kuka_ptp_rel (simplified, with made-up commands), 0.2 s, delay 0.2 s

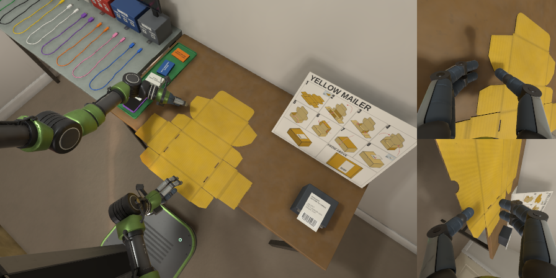R joints -61 -21 102 -19 -79 71, 343 -52 857, 84 -16 -52, 53 0 85, 44, tips 0 -31 146, 12 30 146, -12 30 146. L joints 11 20 48 76 -70 46, 653 171 837, 49 -34 -80, 5 -91 42, 29, tips 0 24 145, 12 -23 146, -12 -23 146. Torso joints 747. Base. Camera 291 -267 1757, 29 24 -93, 59 -80 -2

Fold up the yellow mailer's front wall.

R: PTP_REL {A1 -3.40, A2 4.34, A3 -10.17, A4 -7.20, A5 3.23, A6 8.42}
R: GRIP(44.8)
L: PTP_REL {A1 -0.63, A2 -0.06, A3 -1.31, A4 5.43, A5 3.57, A6 1.85}
L: GRIP(29.9)
